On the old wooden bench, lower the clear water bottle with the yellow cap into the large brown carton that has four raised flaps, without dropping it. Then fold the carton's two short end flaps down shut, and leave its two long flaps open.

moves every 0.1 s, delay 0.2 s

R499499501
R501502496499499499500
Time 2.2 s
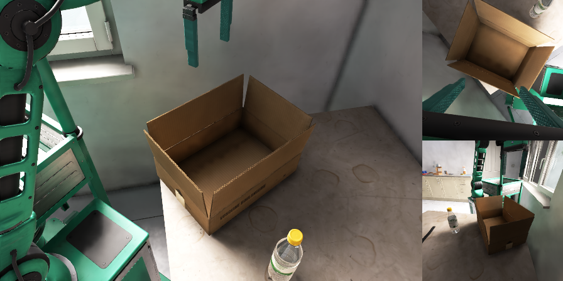C547 R500608423500600500444500417128e432545348

R504506487498497498500
R509511475497494495500
R514517463496491493500
R516520455496489492500
R518522452495488491500
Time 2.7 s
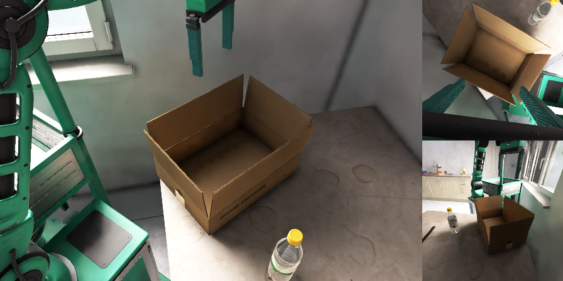C547 R504613414506600497451500413128e426542345

R519522450495488490500
R519522451496488490500
R520522449497488489500
R519522451497488489500
R519521452497488489500
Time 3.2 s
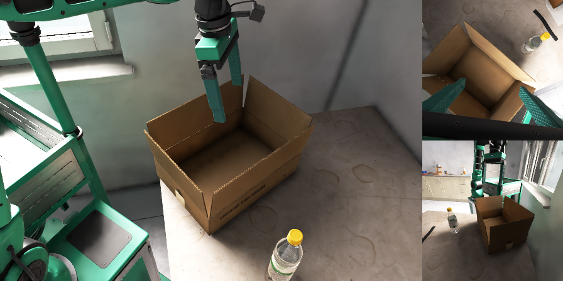C547 R514625388523597494471501404128e415537334

R520521452497488489500
R520521451498488489500
R519521452498488489500
R518521452499488489500
R518521454500489489500
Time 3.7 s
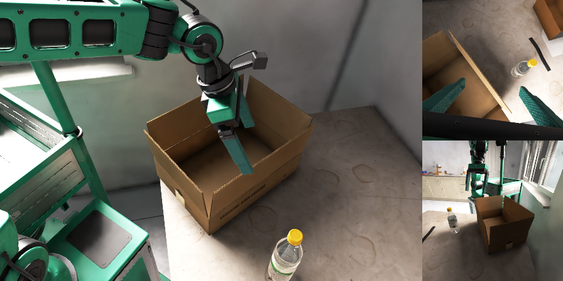C547 R525637362542591497493500400128e411533318

R518520453501489489500
R518521454501488489500
R518524456501488489500
R516530462502489488500
R513535467503490488500
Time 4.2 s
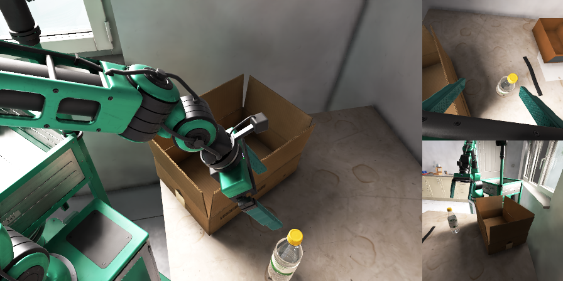C547 R535649338558581508514500401128e410533308

R511537473503490488500e551511548
R509532481503492489500
R506523488503495491500
R503514493502498495500
hold
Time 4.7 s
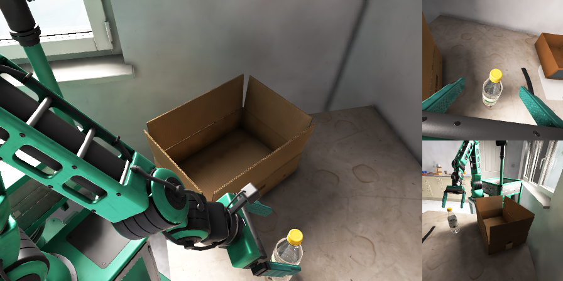C547 R540666324570568521529500404128e426536322

R499500501
hold
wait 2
R499498502
R498497503
hold
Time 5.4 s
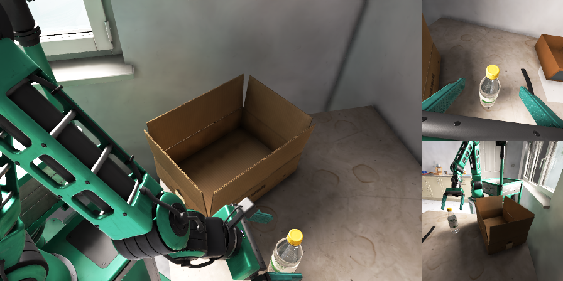C547 R541668324571567522530500405128e430537323

R498497503
hold
hold
R502506503500500498500
R506515504501500496500
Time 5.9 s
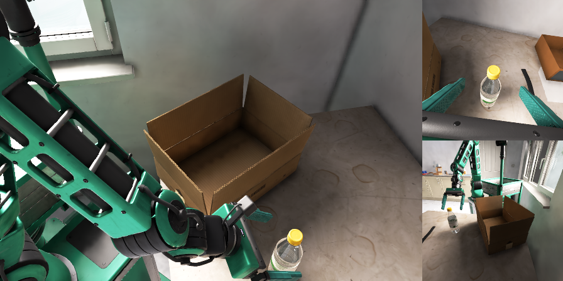C547 R540667324571567522530500405128e429537323

R511524506502500495500
R512528507502500494500
R513532508502500493500e575542526
R513532507502500492500e576546519
R513531507502500493500e572548509
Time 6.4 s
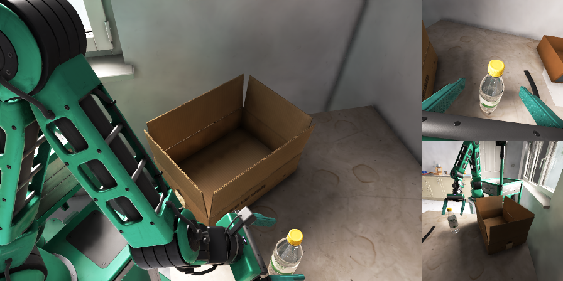C547 R546680327576560524530500405128e452548334

R513529507502500493500e568549500
R511525506502500494500e558545495
R508519504502500495500e547538491
R504510503
hold
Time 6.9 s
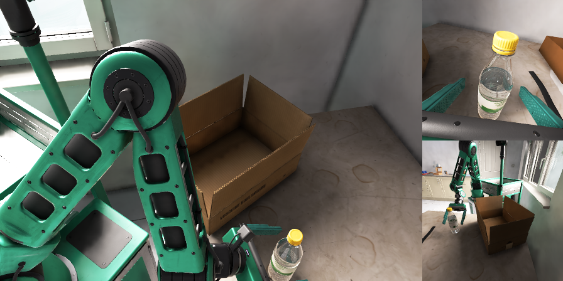C547 R552694329582551525529500404128e477566337

hold
R499499502500500500491
hold
hold
hold
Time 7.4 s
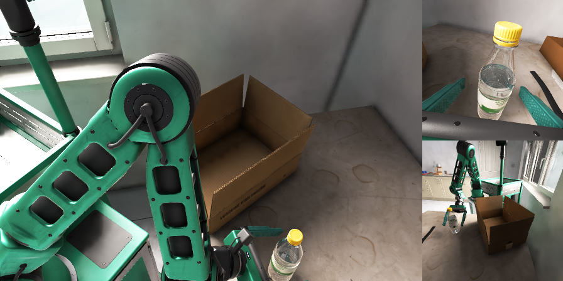C547 R552695329583550525529500404128e479568336

hold
R499498501500500500491
hold
R500499501500500500491
hold
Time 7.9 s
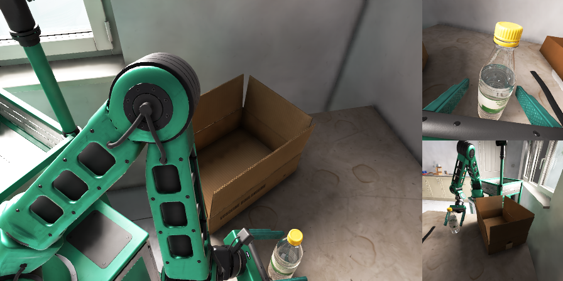C547 R552695329583550526529500404110e479568336

R499499501500500500491
hold
R499499500500500500491
hold
R500499501500500500491
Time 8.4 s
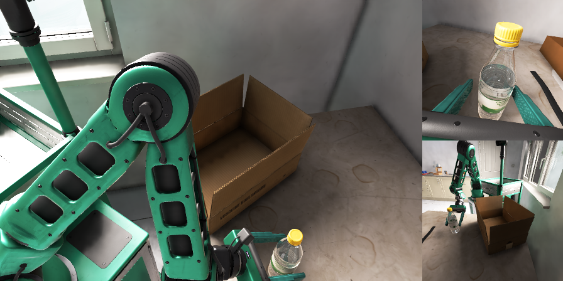C547 R552695329583550526530500404083e479568336

hold
R499498501500500500491
hold
R499499501500500499491
R500499501
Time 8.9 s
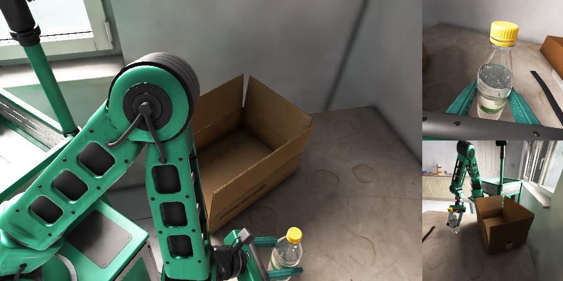C547 R552695329583550526530500404065e479568336

hold
hold
R499499501500500500491
hold
hold
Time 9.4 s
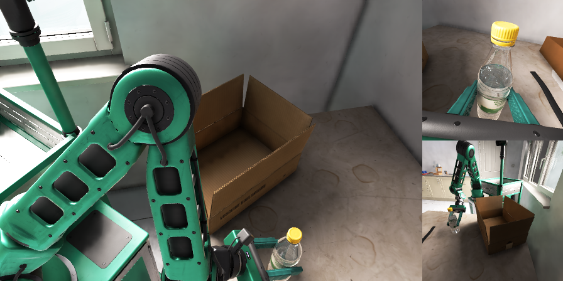C547 R552695329583550526530500404061e479568336

Re508505492
Re507500480
Re506497471
Re506496468
Re506497467
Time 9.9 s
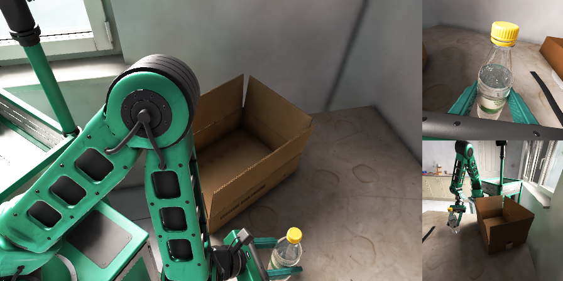C547 R552695329583549526529500404061e479566330

Re506498467
Re506500467
Re505501468
Re506502468
Re505503467
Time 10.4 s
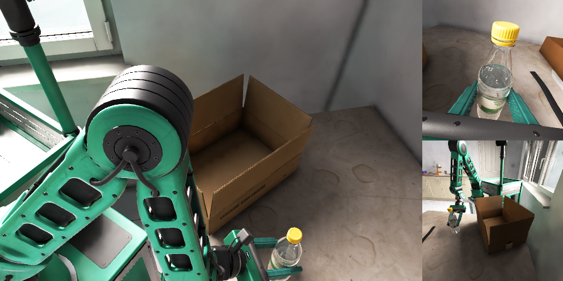C547 R552695329583549526529500404060e477562315

Re505504467
Re505505468
Re505506467
Re505507467
Re505508467
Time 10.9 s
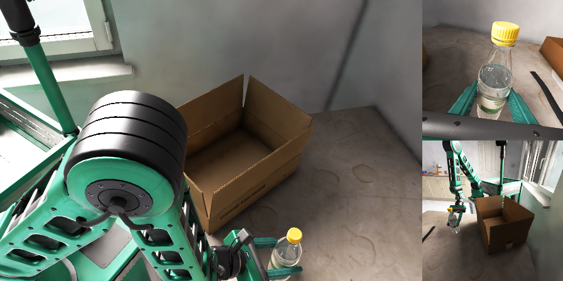C547 R552695329583549526529500404060e476560301

Re505509467
Re505510465
R499496501499499501500e501506471
R499487501499499502500e489493488
R498474503499499504500e474478506
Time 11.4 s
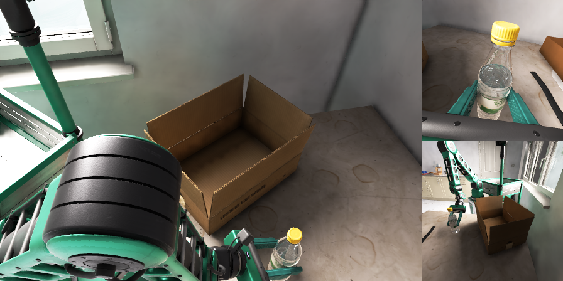C547 R552695329583550526530500405060e475561289

R496461506497499507500e455465520
R494454507495498511500
R493449509494498515500
R492448509494498517500
R491445511493497517500
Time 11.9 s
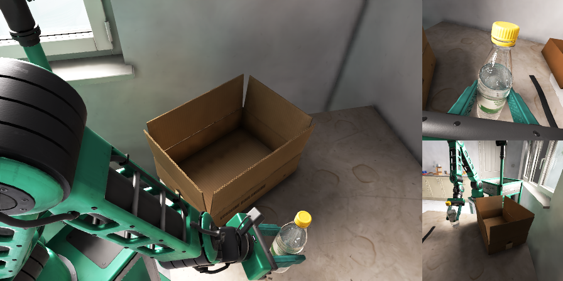C547 R550678331573564525533500406060e447542299

R491447511493497517500
R490449513493497517500
R489452514493496517500
R488456517493496517500
R487461520492496517500
